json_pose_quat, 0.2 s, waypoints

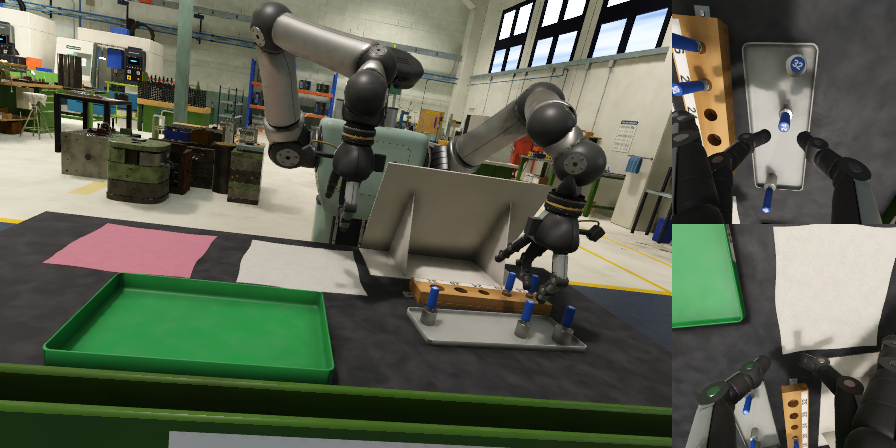R 510 -121 1034, -11 0 -99, -99 0 11, 30, tips 0 -25 145, 23 103 129, 0 23 147, -23 103 129. L 626 233 975, -6 0 -100, 100 0 -6, 29, tips 0 24 145, 23 -99 132, 0 -23 146, -23 -102 129. Base. Camera 1283 -252 1231, -95 15 -26, 11 98 15
{"right": {"position": [0.510, -0.121, 1.034], "rotation": [0.038, 0.704, -0.708, -0.037], "gripper": 0.030, "thumb": [0.000, -0.025, 0.145], "index": [0.023, 0.103, 0.129], "middle": [0.000, 0.023, 0.147], "ring": [-0.023, 0.103, 0.129]}, "left": {"position": [0.626, 0.233, 0.975], "rotation": [0.022, -0.706, -0.708, 0.023], "gripper": 0.029, "thumb": [0.000, 0.024, 0.145], "index": [0.023, -0.099, 0.132], "middle": [0.000, -0.023, 0.146], "ring": [-0.023, -0.102, 0.129]}, "base": [0.000, 0.000, 0.000]}

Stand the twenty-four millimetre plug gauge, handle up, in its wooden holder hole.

{"right": {"position": [0.510, -0.121, 1.035], "rotation": [0.038, 0.703, -0.709, -0.036], "thumb": [0.000, -0.024, 0.145], "index": [0.023, 0.103, 0.130], "ring": [-0.023, 0.103, 0.130]}, "left": {"position": [0.626, 0.233, 0.965], "rotation": [0.022, -0.705, -0.709, 0.022], "gripper": 0.030, "index": [0.023, -0.102, 0.129]}, "base": [0.000, 0.001, 0.000]}
